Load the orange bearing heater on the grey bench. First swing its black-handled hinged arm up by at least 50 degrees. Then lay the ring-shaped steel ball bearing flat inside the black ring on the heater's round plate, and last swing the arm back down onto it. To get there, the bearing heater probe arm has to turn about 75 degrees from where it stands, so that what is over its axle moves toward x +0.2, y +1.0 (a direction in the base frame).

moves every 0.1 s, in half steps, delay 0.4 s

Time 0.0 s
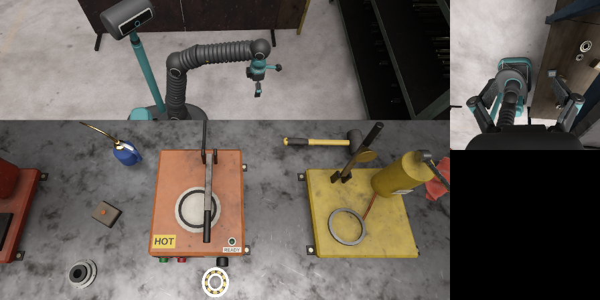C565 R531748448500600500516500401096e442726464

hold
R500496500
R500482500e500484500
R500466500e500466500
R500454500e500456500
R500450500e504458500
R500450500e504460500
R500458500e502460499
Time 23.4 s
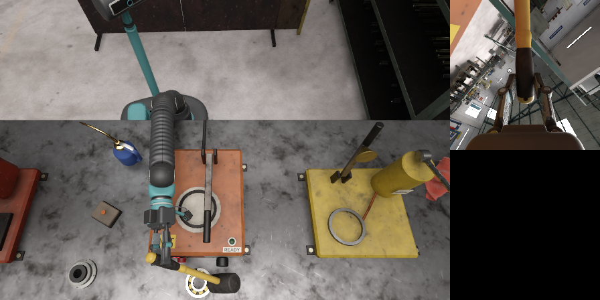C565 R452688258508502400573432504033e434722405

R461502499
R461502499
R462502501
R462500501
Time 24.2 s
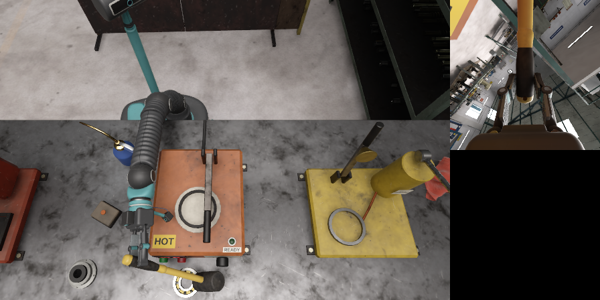C565 R437688258509503400572431504033e428721405

hold
hold
R499498498500502509500
R499492498501502513500
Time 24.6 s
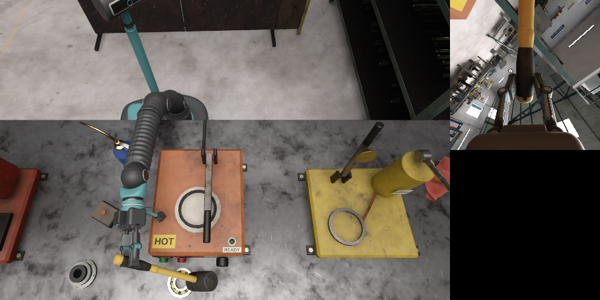C565 R432687258508503400573431504034e426721406

R498488501498504517500
R497486502497504520500
R495488503496504521500
R490492503496504521500
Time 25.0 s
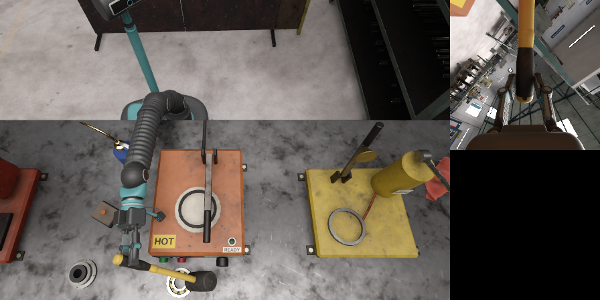C565 R432687258507503400574433503034e426721405

R483494503498504517500
R473498501501504513500
R466498501501506511500
R462498501
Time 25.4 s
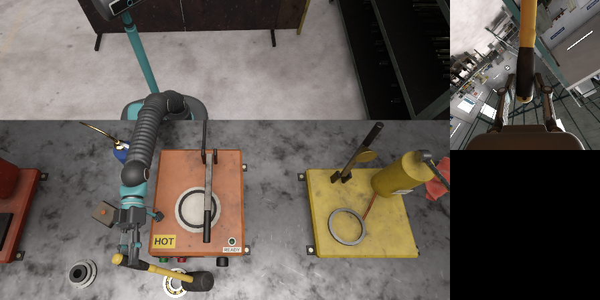C565 R432684258506502400580440504035e426722405

R460498502500506509500
R463500503499506507500
R469500502501506506500
R473498501501506506500
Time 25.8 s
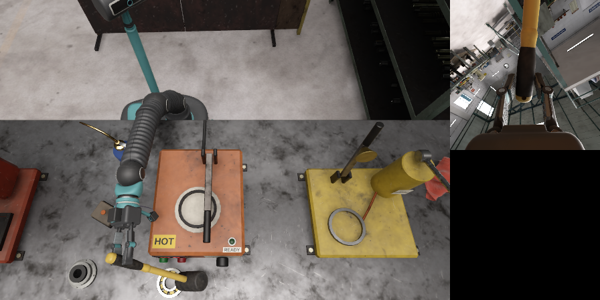C565 R427684258504502400583444502036e425722405

hold
R492498502
R497500502500502504500
hold
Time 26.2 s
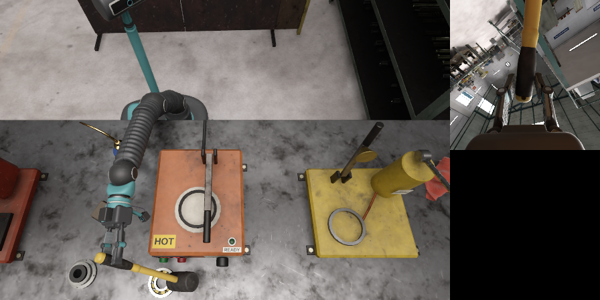C565 R421684259502502400583445500036e423722405

hold
R504494503499502498500
R506488503499500494500
R508486502496500484500
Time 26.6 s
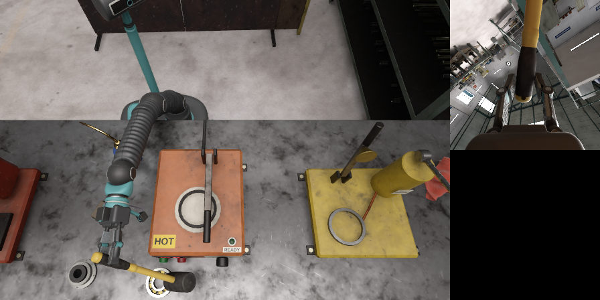C565 R419683259500502400584445499036e422721405

R504490500493500476500
R505496497495500480500
R505502497498502488500
R509502500500508491500
R511500503501514493500
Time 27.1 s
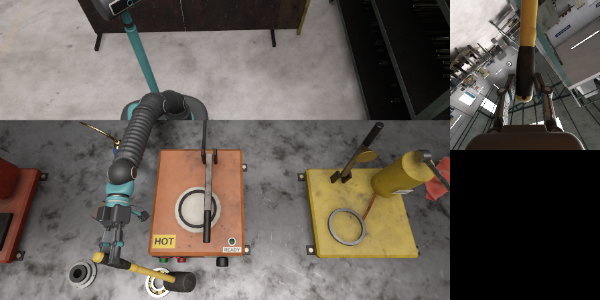C565 R420682259501501400579439500033e423721405

R514500504499518494500
R516500505501520493500
R517502506500520491500
R517504509498522492500
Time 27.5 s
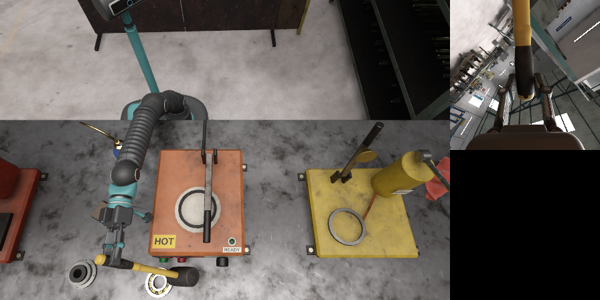C565 R422683258497501400575434497033e425722405

R520504512494524494500
R521506513495524496500
R519504513497518495500
R509504511497512495500
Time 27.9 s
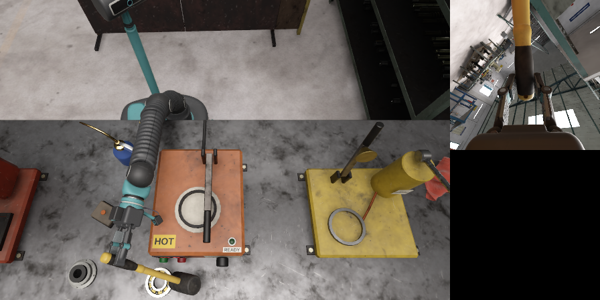C565 R425684259483501401573433487033e429722404

R496502505499504494500
R483502498501498493500
R470504496501496493500
R468504495502498495500
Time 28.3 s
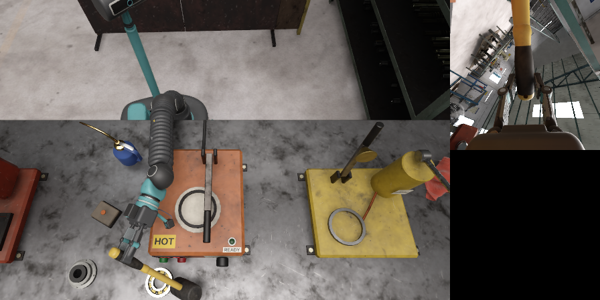C565 R429685261467499406570432476033e434723404

R469504497503500496500
R469504502
R467504507504504503500
R465504511
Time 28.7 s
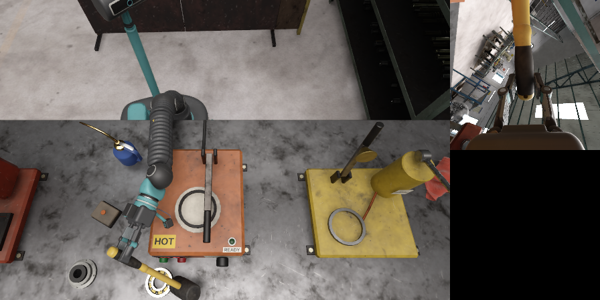C565 R426686261467501406568431475033e433722405

R468502516506508506500
R471500521505510509500
R475500525503512510500
R477500529503514510500
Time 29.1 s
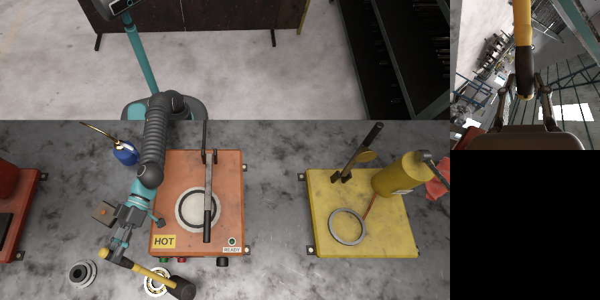C565 R419687262467504406565429474033e430721406

R483500530503516510500
R489500529502516508500
R492500527502514508500
R495500524504512507500
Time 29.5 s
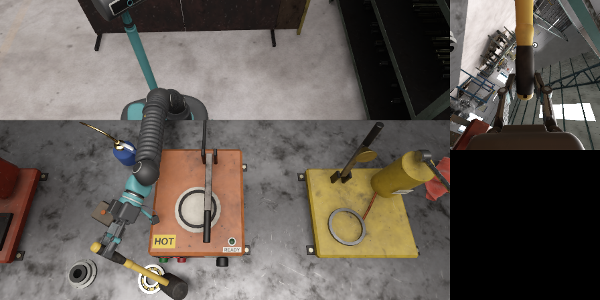C565 R415687265463504407565430471033e429719409

R494500522504512507500
R496500521504512507500
R497500523504514507500
R498500524505514509500
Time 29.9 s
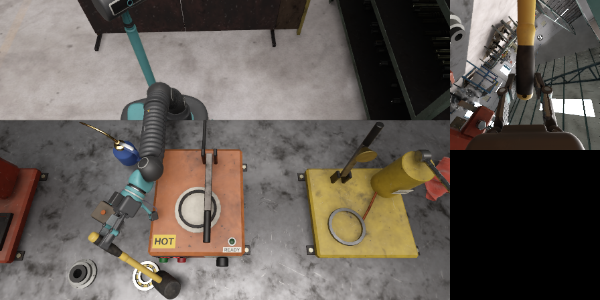C565 R412687271454502411564431465034e430716414

R498500529503518510500
R496500534503522510500
R497500531504520507500
R499500526506518506500
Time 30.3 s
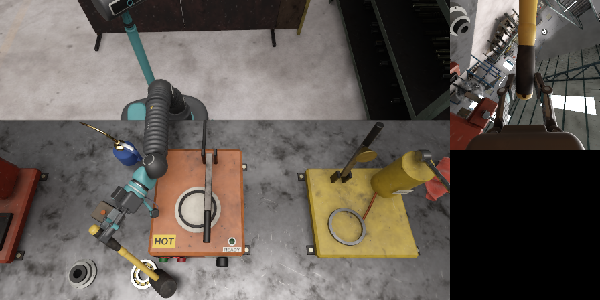C565 R412686276446501416562432460035e431714417

R499500514
hold
R498502501
hold
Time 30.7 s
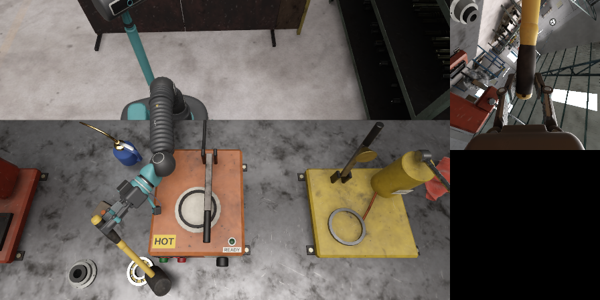C565 R412686281437499422559434453035e433714418

R499502498
R494498494503500498500
R490496487503500494500
R486490480501498490500
R486488476498496488500
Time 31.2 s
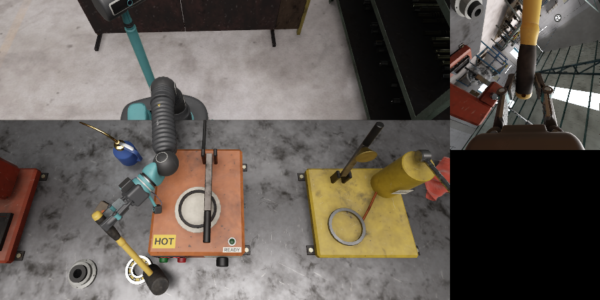C565 R412686283434499425557435450035e433714418

R490486474495496487500
R495486475492498486500
R489494476491500489500
R480500481492502493500
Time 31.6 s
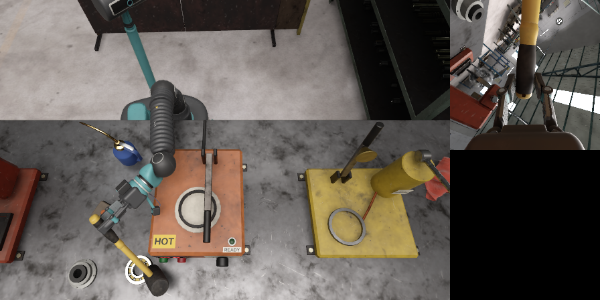C565 R410686280435504424555434449035e433716414

R474504487491506496500
R476508495492508498500
R484508509498512501500
R493504525505514504500
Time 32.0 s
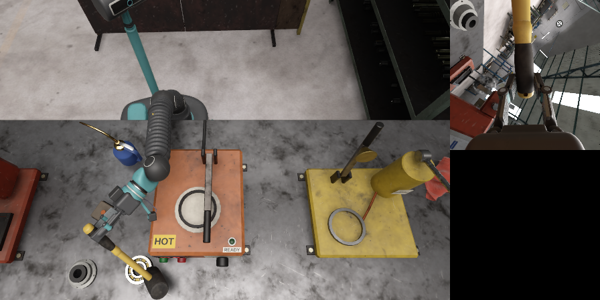C565 R408684275437507423550428452033e433721406

R495504532510518506500
R495506535514520508500
R494504538513520507500
R495502540512520505500
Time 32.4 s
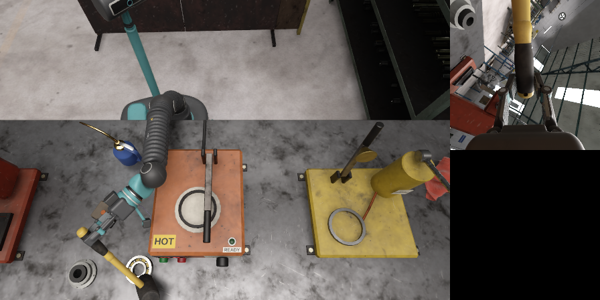C565 R403686274431505428546426451033e433723404

R495500540508520502500
R498502538507520501500
R499502539506520499500
R501502538506520499500
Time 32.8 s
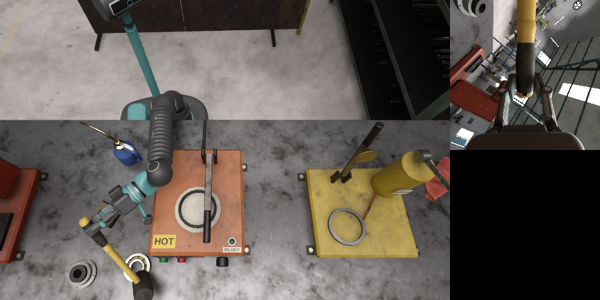C565 R403686281423507436541429443034e434722404

R503502537506518499500
R507500537505516497500
R507500537506516499500
R509500536504516500500
